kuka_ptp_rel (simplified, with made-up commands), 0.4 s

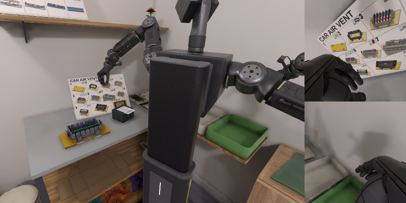R joints -40 68 65 140 106 -72 35, 317 -270 361, -10 51 -85, 98 18 -1, 81, tips 13 -10 103, 18 89 104, 3 90 105, -11 90 102, -24 88 86. L joints 131 26 95 122 -96 -25 -58, 66 602 259, -19 -22 -96, 16 -97 19, 11, tips 12 -28 105, 20 -51 105, 5 -51 105, -8 -34 55, -18 -33 50. Torso joints 785. Base. Camera -599 -220 578, 77 50 -40, 56 -83 4

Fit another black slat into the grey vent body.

R: PTP_REL {A1 0.23, A2 -1.79, A3 1.29, A4 0.83, A5 0.65, A6 -1.38, A7 -0.43}
L: PTP_REL {A1 1.37, A2 0.48, A3 -1.08, A4 0.62, A5 1.12, A6 0.11, A7 -2.44}
L: GRIP(11.6)
SET_base({forward 74.9, left 21.9, turn_left -9.55})
